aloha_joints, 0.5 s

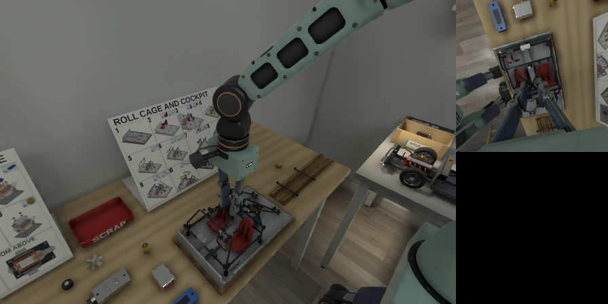R joints -10 24 11 113 -7 44 -66, 447 144 144, -1 0 -100, 100 1 -1, 21. Torso joints 344. Base. Camera 170 442 596, 57 -58 -59, -69 -72 4
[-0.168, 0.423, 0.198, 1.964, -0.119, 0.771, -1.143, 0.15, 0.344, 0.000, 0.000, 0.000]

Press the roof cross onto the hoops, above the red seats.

[-0.165, 0.429, 0.198, 1.978, -0.122, 0.743, -1.145, 0.00, 0.344, 0.000, 0.000, 0.000]
